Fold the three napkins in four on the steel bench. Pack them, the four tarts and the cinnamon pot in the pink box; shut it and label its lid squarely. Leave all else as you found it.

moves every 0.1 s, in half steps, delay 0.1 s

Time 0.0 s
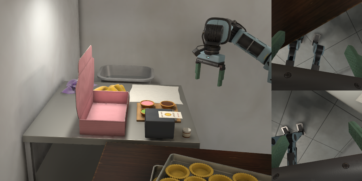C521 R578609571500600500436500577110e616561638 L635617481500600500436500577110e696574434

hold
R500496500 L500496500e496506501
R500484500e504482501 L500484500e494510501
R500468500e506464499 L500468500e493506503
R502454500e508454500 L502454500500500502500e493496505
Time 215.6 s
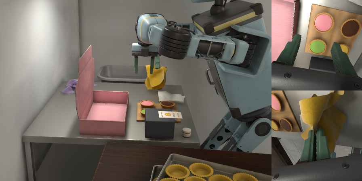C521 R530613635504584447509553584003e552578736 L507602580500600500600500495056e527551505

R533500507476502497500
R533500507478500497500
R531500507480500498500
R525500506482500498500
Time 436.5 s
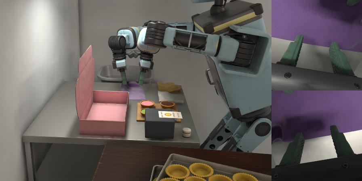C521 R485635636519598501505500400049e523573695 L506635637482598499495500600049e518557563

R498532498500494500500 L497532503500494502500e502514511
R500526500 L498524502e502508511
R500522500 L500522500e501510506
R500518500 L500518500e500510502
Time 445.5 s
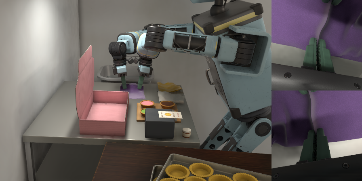C521 R486640636519598502509500400004e523576694 L505640638481598498491500600004e518560565

R503464507500504500500e500476510 L502464502500504500500
R502458509500506498500 L503456503500506500500
R504454509500508498500 L505452503500508500500e503470497
R504450511500508500500 L505452505500508498500e504468499
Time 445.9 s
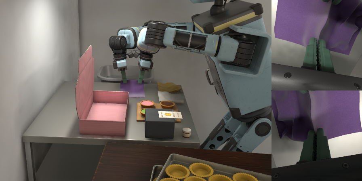C521 R486633637519598501506500400004e523572696 L505632638481598499494500600004e518556564

R504452511500508500500 L505452507500508498500
R504452511500508500500 L503454507500508500500
R504458511500508500500 L503458505500508500500
R504462509500508500500 L503462503500508500500
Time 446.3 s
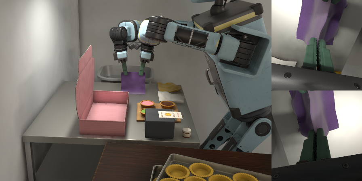C521 R487622640519598500500500400004e524567700 L506622639481598500500500600004e519550564

R505472507500506498500 L503470503500506500500
R503480507 L503478505500504500500
R499490504500502500500 L502490502
R500496502
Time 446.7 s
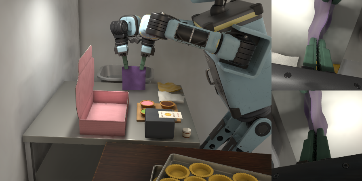C521 R487615641519598499496500400004e525564702 L507615640481598501505500600004e520546563

R500500500
hold
L500500500
hold
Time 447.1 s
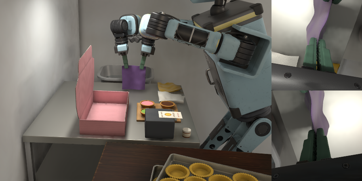C521 R487615641519598499495500400004e525564702 L507615640481598501505500600004e520546563

hold
hold
hold
hold
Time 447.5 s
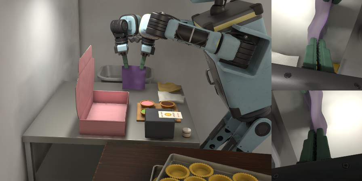C521 R487615641519598499495500400004e525564702 L507615640481598501505500600004e520546563

hold
hold
hold
hold
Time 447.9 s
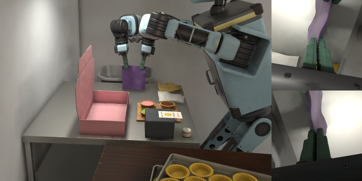C521 R487615641519598499495500400004e525564702 L507615640481598501505500600004e520546563

hold
hold
hold
hold
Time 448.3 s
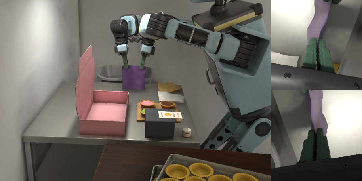C521 R487615641519598499495500400004e525564702 L507615640481598501505500600004e520546563

hold
hold
hold
hold
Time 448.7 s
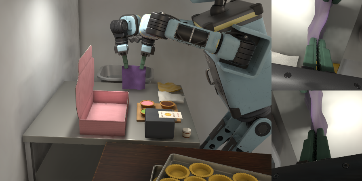C521 R487615641519598499495500400004e525564702 L507615640481598501505500600004e520546563

hold
hold
hold
hold
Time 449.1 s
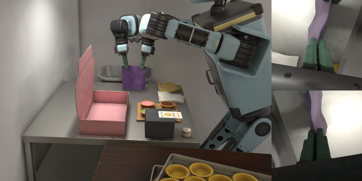C521 R487615641519598499495500400004e525564702 L507615640481598501505500600004e520546563

hold
R501500496 L501500496
R500500480 L500500480
R501500459 L501500459
R501500441e486492454 L501500441e496488446
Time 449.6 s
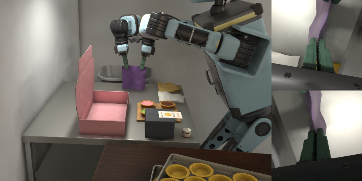C521 R487615640519598499495500400004e525564700 L507615639481598501505500600004e519546561

R501500431 L501500433e497484438
R501498429 L501498429
R501500431 L503500429
R500498434 L502498435
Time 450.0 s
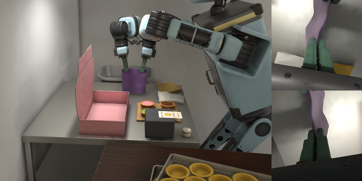C521 R488615624519598499495500400004e521563686 L507614623481598501505500600004e519544544

R503500441 L503500441
R501500457 L501500457
R500502473 L500500473
R498504489 L500504490498500500500
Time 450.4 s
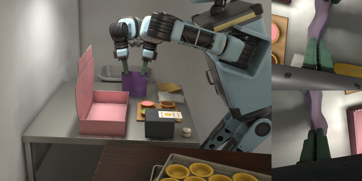C521 R488614613519598499495500400004e520564677 L507614612481598501505500600004e519544535

R498508500498500502500 L500508500496500499500
R499512506e502500511 L499514506
R498516510496500501500 L498516508496500499500
R498518510 L498518510
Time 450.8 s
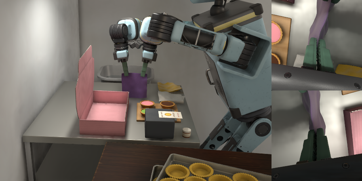C521 R488616613519598498495499400004e520564678 L507616611481598500505501600004e519544536

R499522512496500499500 L499522512496500501500
R499522516496500499500 L499522516
R499522522 L500520520496500499500
R498522528498500502500 L500522529
